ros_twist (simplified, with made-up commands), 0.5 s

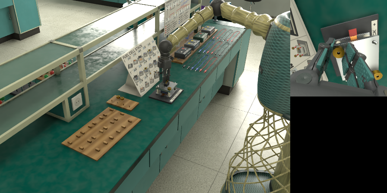R 709 -356 922, 0 0 -100, -58 82 0, 29. Base. Camera 674 1484 1934, 8 -84 -53, -100 -9 0

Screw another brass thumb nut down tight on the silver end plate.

twist: {linear: {x: 0.000, y: 0.000, z: -0.001}, angular: {x: 0.01, y: -0.01, z: 1.89}}
gripper: {position: 0.029}
cmd_vel: {linear: {x: 0.000, y: 0.000}, angular: {z: 0.000}}
